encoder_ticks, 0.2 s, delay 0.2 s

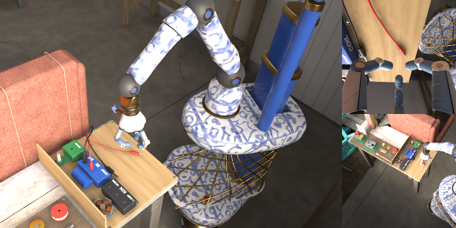R joints 1 27 18 108 2 49 -166, 464 144 794, -9 15 -99, -100 -2 8, 30, tips 0 -23 132, 20 12 132, -20 12 132. Torso joints 390. Camera 704 959 1787, -29 -66 -70, -95 30 11
2057,2352,2258,3275,2069,2606,160,30,0,-23,132,20,12,132,-20,12,132,390

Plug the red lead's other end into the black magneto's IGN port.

2109,2424,2316,3288,1988,2538,192,2,0,-14,128,9,5,126,-9,5,126,389
